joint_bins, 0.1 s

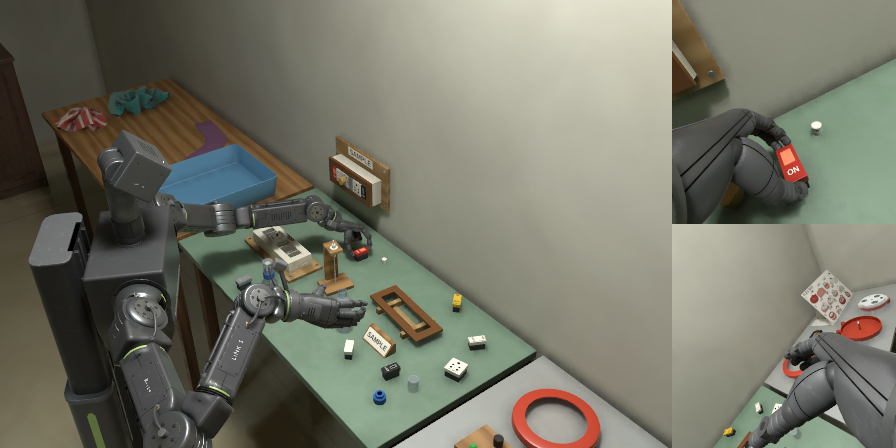R joints 57 76 -34 139 50 -65 134, 494 -213 406, 58 72 -37, 75 -65 -9, 81, tips 13 -10 103, 18 89 104, 3 90 105, -11 90 102, -24 88 86. L joints 32 46 -21 61 61 -42 18, 629 449 33, 22 -35 -91, -92 -39 -7, 44, tips 13 -11 104, 20 -68 105, 5 -68 105, -8 -34 55, -18 -33 50. Torso joints 707. Base. Camera 365 -1383 1378, 9 83 -56, 99 -13 -4

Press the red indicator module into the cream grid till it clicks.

128 128 128 128 128 128 128 255 128 128 128 128 128 128 128 128 128 128 128 128 128 128 128 128 128 128 128 128 128 128 89 128 128 128 128 127 128 128 128 128 128 128 128 128 128 128 128 128 128 128
